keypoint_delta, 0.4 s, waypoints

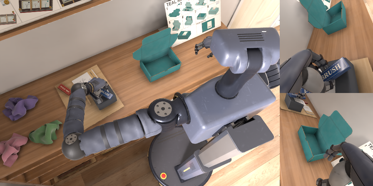R 347 979 729, -17 98 5, -93 -18 32, 55, tips 15 11 124, 23 81 125, 6 81 126, -10 40 67, -21 39 59. L -224 1052 528, 0 100 6, -56 5 -83, 27, tips 16 -25 124, 21 -67 125, 4 -67 125, -13 -66 122, -28 -64 110. Base. Camera 1171, -1 90 44, 100 1 0

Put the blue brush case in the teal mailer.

R500500500496499502504501499t500501500i500500500m500500500r500500500l500500499 L640500578516500523475496508t498487497i500507499m500504499r501504498l500500500
